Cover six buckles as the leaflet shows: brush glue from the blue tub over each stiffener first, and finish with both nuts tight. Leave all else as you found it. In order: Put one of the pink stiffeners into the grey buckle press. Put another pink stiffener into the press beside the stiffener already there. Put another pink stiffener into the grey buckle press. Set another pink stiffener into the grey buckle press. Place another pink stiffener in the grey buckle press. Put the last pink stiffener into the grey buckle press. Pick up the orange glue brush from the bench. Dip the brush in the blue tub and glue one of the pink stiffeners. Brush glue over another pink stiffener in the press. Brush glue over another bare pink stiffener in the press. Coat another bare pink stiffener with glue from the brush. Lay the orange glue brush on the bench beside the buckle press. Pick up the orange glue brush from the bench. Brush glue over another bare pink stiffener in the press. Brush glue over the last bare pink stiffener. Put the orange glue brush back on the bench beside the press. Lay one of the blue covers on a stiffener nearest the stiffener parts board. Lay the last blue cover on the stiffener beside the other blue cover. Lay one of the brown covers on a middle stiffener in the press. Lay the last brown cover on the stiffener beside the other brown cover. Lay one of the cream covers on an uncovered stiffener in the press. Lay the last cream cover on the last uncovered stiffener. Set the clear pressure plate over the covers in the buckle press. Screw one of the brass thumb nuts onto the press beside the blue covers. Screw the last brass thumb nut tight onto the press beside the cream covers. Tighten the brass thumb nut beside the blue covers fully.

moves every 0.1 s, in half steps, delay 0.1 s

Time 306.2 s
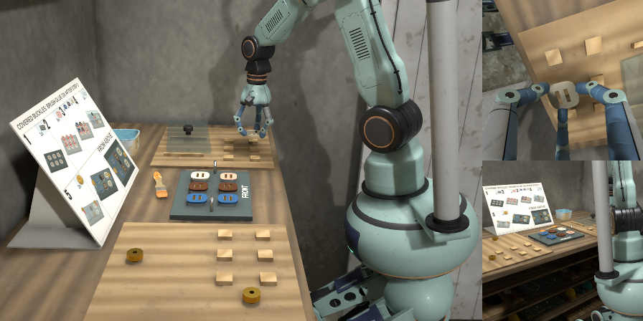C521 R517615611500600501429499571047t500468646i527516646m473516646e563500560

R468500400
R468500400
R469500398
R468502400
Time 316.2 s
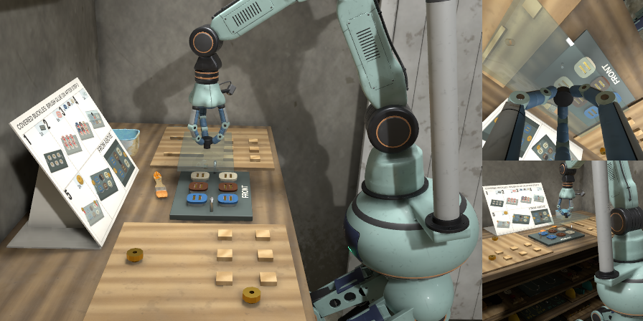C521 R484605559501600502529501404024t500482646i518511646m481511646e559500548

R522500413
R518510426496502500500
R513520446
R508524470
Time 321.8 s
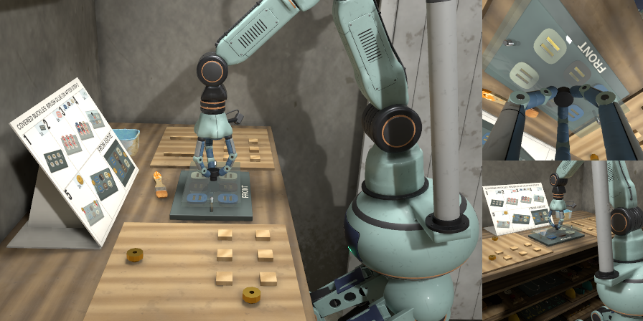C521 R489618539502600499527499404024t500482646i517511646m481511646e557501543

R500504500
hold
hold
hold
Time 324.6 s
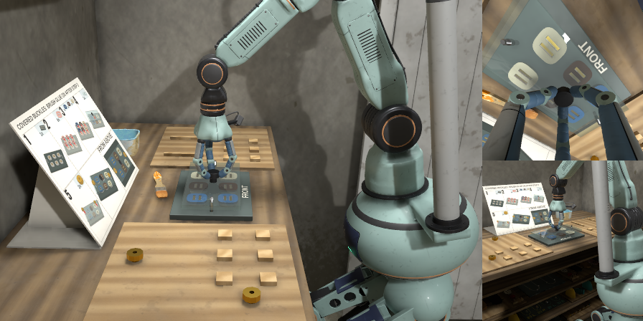C521 R489619539502600499528499404024t500482646i517511646m481511646e556502543

hold
hold
hold
hold
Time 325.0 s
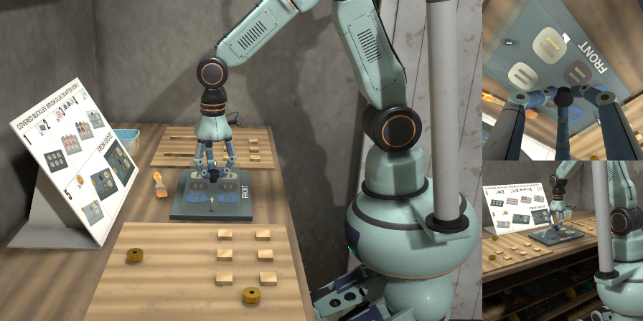C521 R489619539502600499528499404024t500482646i517511646m481511646e556502543

hold
hold
hold
hold
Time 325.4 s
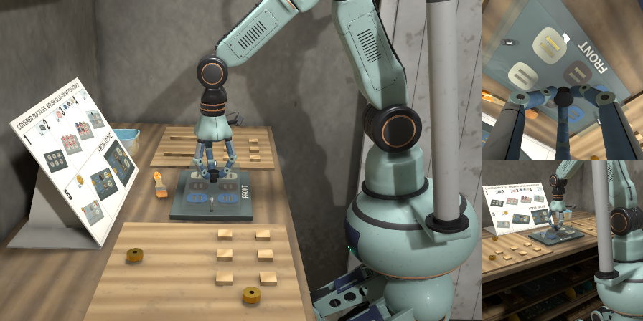C521 R489619539502600499528499404024t500482646i517511646m481511646e556502543

hold
hold
hold
hold
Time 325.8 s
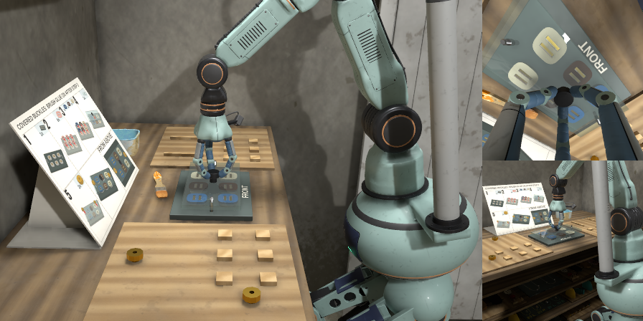C521 R489619539502600499528499404024t500482646i517511646m481511646e556502543

hold
hold
hold
hold
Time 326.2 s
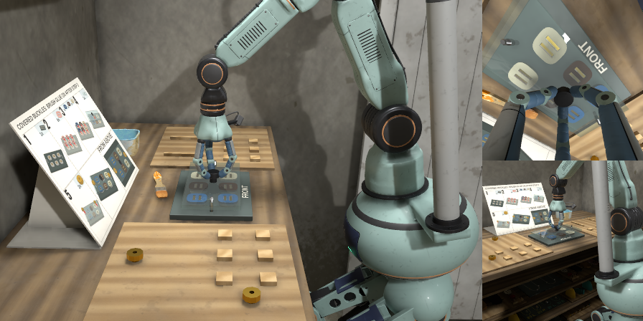C521 R489619539502600499528499404024t500482646i517511646m481511646e556502543

hold
Rt499518491i473484481m528485481
hold
hold
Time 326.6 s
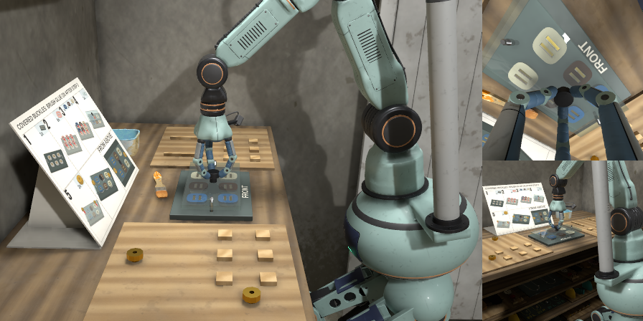C521 R489619539502600499528499404024t500482646i517511646m482511646e556502543

hold
hold
hold
hold
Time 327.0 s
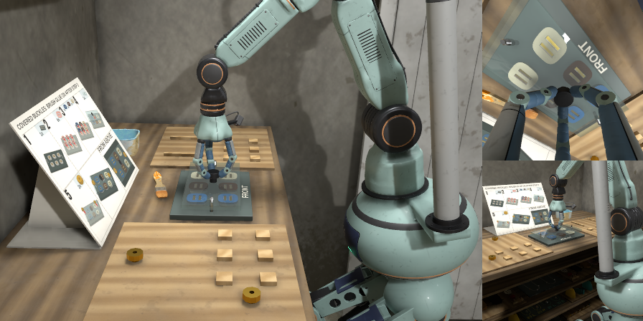C521 R489619539502600499528499404024t500482646i517511646m482511646e556502543

hold
Rt499517491
hold
hold
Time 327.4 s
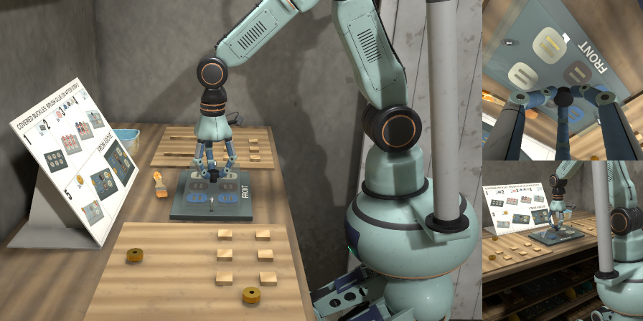C521 R489619539502600499528499404024t500482646i517511646m482511646e556502543

hold
hold
hold
hold
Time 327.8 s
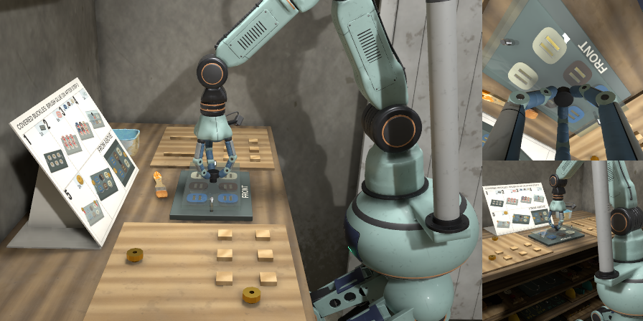C521 R489619539502600499528499404024t500482646i517511646m482511646e556502543

hold
hold
hold
hold
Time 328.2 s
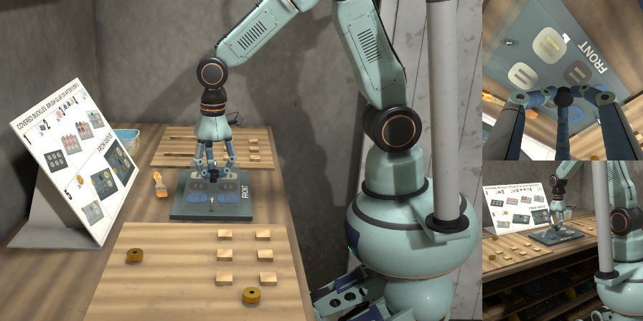C521 R489619539502600499527499404024t500482646i517511646m482511646e556502543

Rt499517492
hold
hold
hold
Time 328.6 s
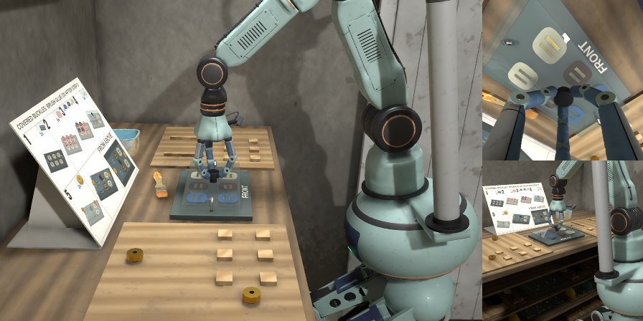C521 R489619539502600499527499404024t500482646i517511646m482511646e556502543

hold
hold
hold
hold
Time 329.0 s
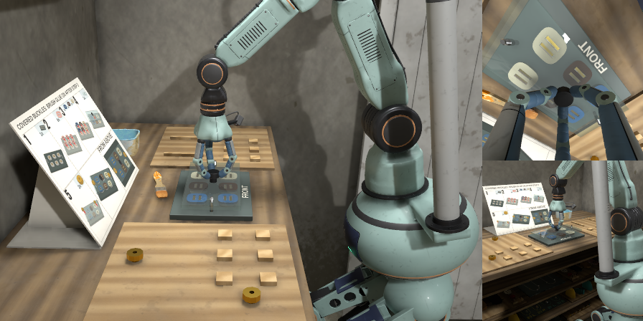C521 R489619539502600500528499404024t500482646i517511646m482511646e556502543

hold
hold
hold
hold
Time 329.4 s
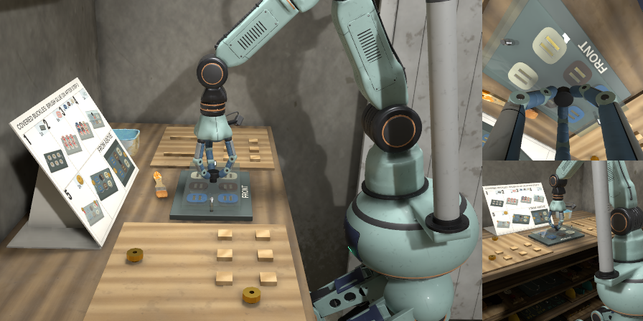C521 R489619539502600500528499404024t500482646i517511646m482511646e556502543

hold
hold
hold
hold
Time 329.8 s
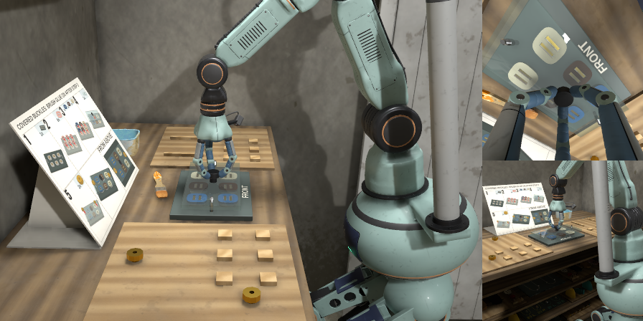C521 R489619539502600500528499404024t500482646i517511646m482511646e556502543

hold
hold
hold
hold
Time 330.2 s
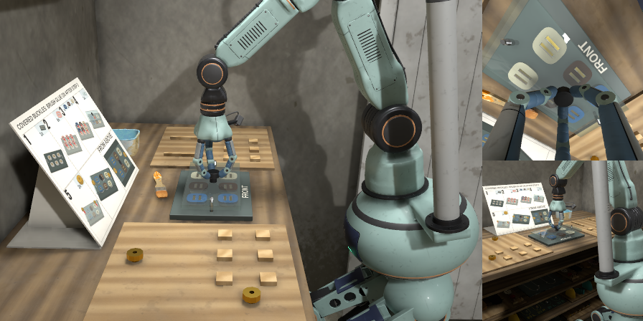C521 R489619539502600500528499404024t500482646i517511646m482511646e556502543

hold
hold
hold
hold
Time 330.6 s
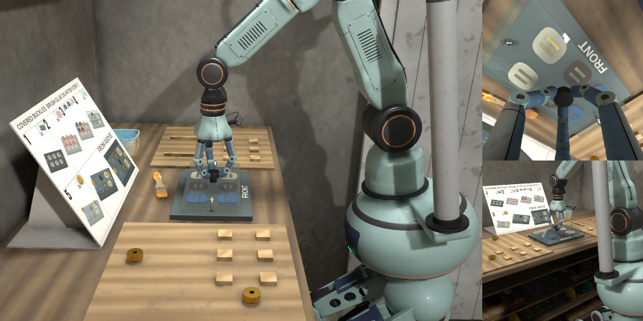C521 R489619539502600500528499404024t500482646i517511646m482511646e556502543

hold
hold
hold
hold
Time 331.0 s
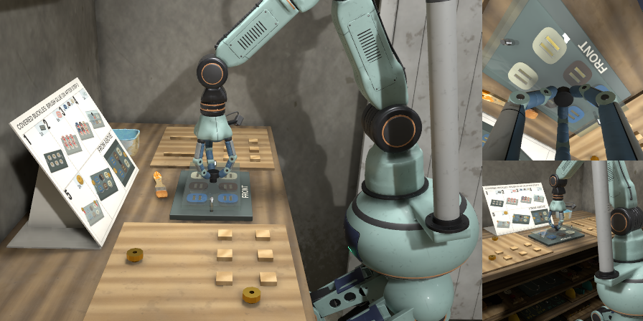C521 R489619539502600500528499404024t500482646i517511646m482511646e556502543

hold
hold
hold
hold
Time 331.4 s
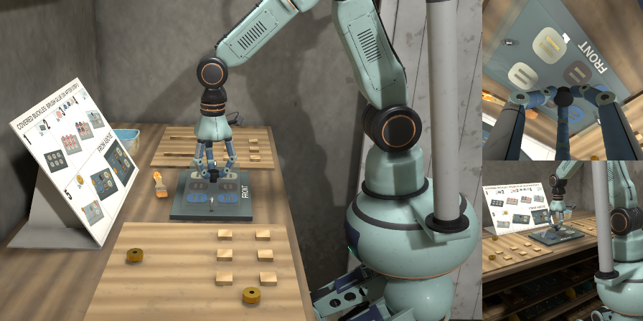C521 R489619539502600500528499404024t500482646i517511646m482511646e556502543

hold
R502502501t499511495i481489489m520489489
Rt500503499i495497498m505497498
Rt500498500i501501500m499501500
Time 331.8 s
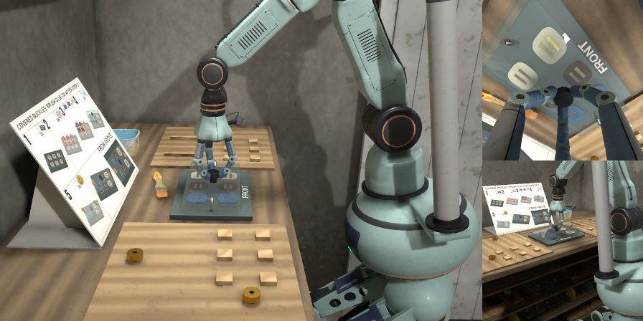C521 R489619539502600500528499404025t500482646i518511646m481511646e556502543

Rt500497500i503502500m497502500
Rt500493500i505503500m495503500
Rt500492500i506502500m495503500
Ri504501500m495502500
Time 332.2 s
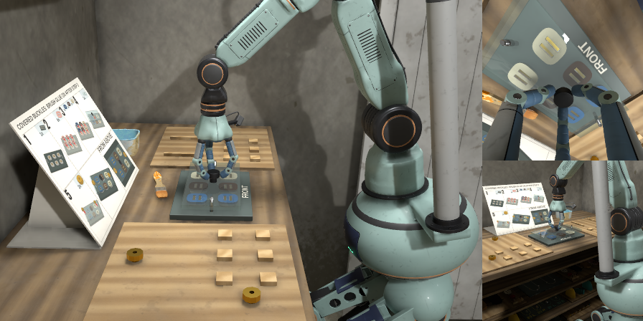C521 R489619539502600499528499404034t500476646i521514646m477514646e556502543

Rt500497500m499500500
R498494499502498501500
R495476491502494501500
R490464475500488500500
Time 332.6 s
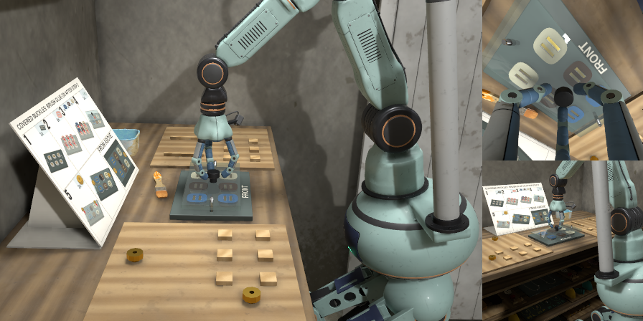C521 R489618539502600500529500404041t500472646i524514646m475515646e556501543

R478472445500478500500
R464488418500470500500
R459496405500470500500
R458498402497472501500
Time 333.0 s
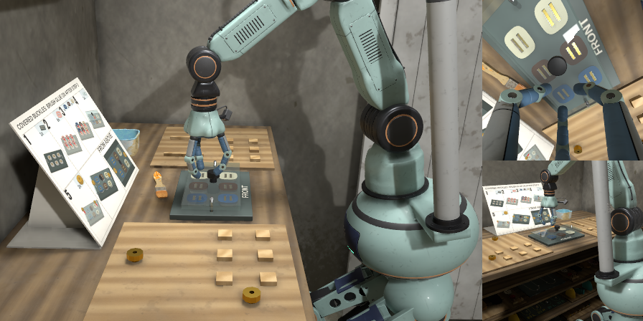C521 R483613526502600501545500411040t500472646i524514646m475514646e555502541

R460500403497472501500
R460500403499472502500
R458500402499472502500
R458500402497472501500
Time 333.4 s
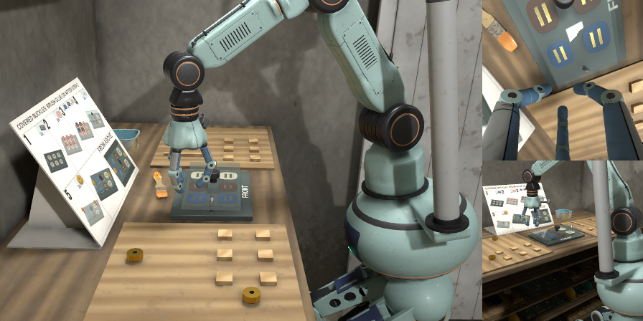C521 R474613504501600501563500422040t500472646i524514646m475514646e547508533

R459500405497472501500
R459500405499474502500
R458500402499474502500
R460502403497470501500
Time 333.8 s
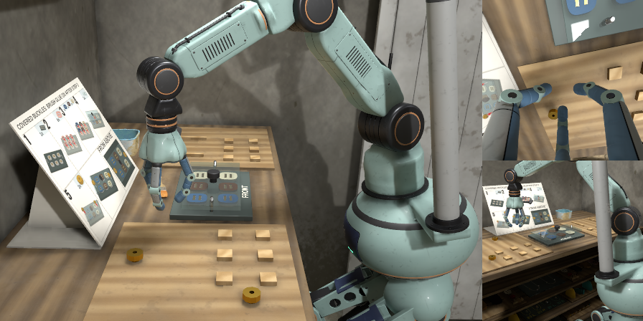C521 R465613483501600501578500437040t500472646i524514646m475514646e537517523

R459508405497466501500
R463516416499470502500
R471532435499482502500
R482542458
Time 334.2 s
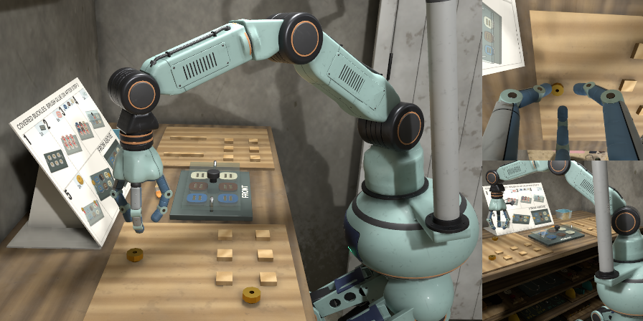C521 R457616463501600501590500456040t500472646i524514646m475514646e529532510

R492540480
R496532494
hold
R499504502
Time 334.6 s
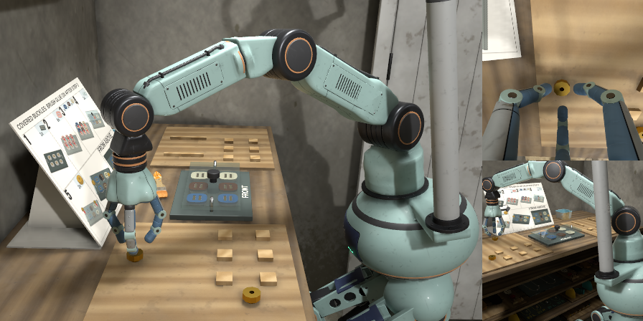C521 R455624459500600501590500457040t500472646i524514646m475514646e526539506

hold
hold
R500514500
R498526499
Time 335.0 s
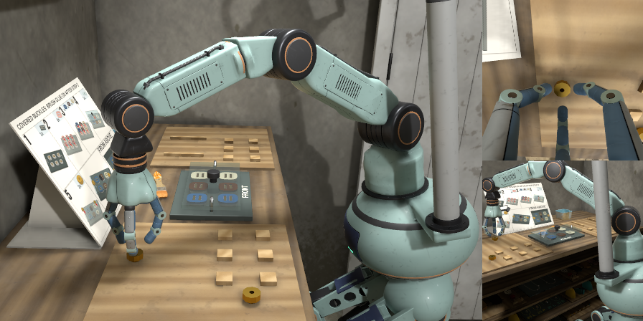C521 R455624459500600500590500457040t500472646i524514646m475514646e526539506

R498528499
R498522499498500499500
R499514502
hold
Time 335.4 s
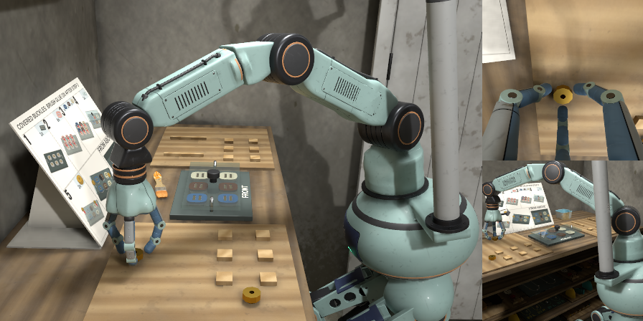C521 R455629459500600500590499457040t500472646i524514646m475514646e525541506

hold
hold
Rt500504500i497498500m503498500
hold
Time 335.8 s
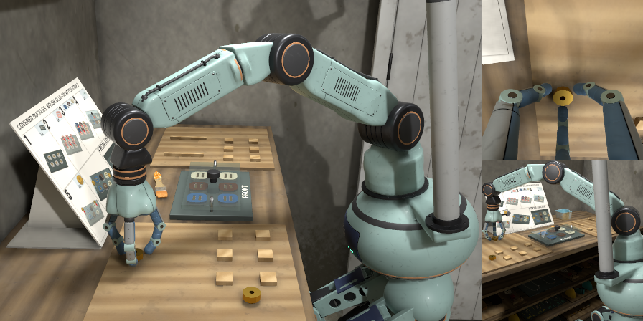C521 R455630459500600500590499457040t500472646i524514646m475514646e524542506

Rt500504500i497498500
Rt500504500i497498500m503498500
Rt500504500i497498500m503498500
Rt500504500i497498500
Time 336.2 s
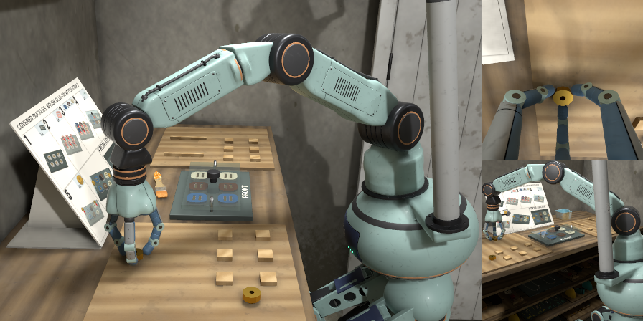C521 R455630459500600500590499457031t500477646i521512646m479512646e524542506

Rt500499500i499499500m503498500
Rt500501499i498499499m501499499
Rt500506498i493496497m506496497
Rt500511496i488493495m511494495
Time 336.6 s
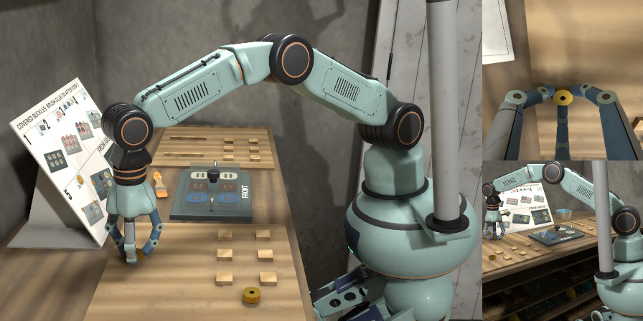C521 R455630459500600500590499457029t500478646i520511646m480511646e524542506

Rt500511496i487492494m513493495
Rm512494495
hold
hold
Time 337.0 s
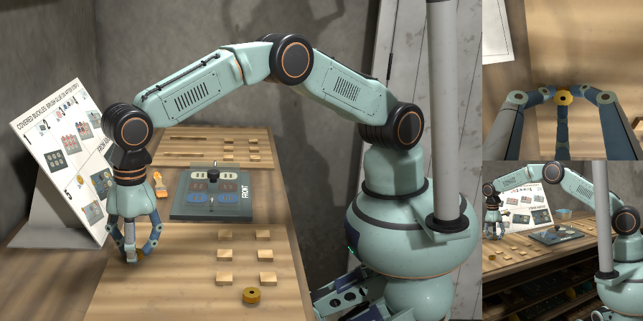C521 R455630459500600500590499457026t500480646i519511646m482510646e524542506

R500476500500498500500
R502448501500494500500
R507424508500488500500
R515412520500482500500
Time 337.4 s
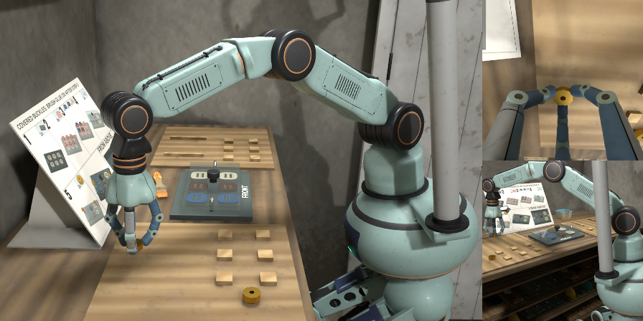C521 R455622460501600500591499460026t500480646i519511646m482511646e525540506

R533434547500478500500
R549464573500476500500
R558484588501478498500
R561494589501480498500
